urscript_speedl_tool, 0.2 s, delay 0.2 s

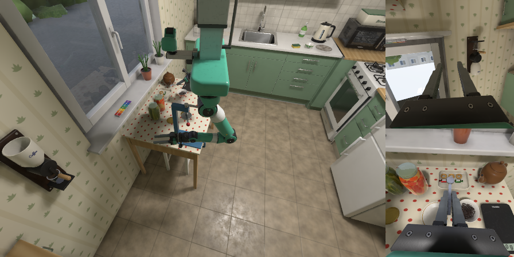R -144 957 1436, -74 63 25, 34 3 94, 8. L -243 888 696, -99 10 -1, 1 0 -100, 38. Base. Camera 1174, 0 75 67, 100 0 0

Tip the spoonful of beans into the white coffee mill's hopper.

speedl(in_tool([-0.146, 0.097, 0.018, -0.23, -0.09, 0.16]), a=5) # right
rq_move(255) # right
speedl(in_tool([0.000, 0.000, 0.000, 0.00, 0.00, 0.00]), a=5) # left
rq_move(135) # left
set_base([0.000, 0.000, 0.00])
